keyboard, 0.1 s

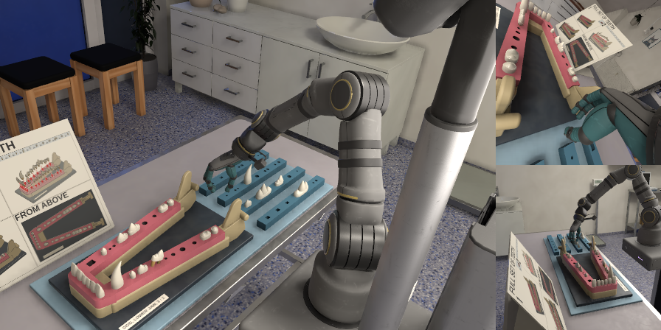R -26 694 960, 0 100 0, -100 0 4, 23, tips 12 21 104, 20 58 105, 5 57 105. Base. Camera 1608, 4 54 84, 100 -7 0

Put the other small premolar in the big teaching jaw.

> d15 f4 w5 e7
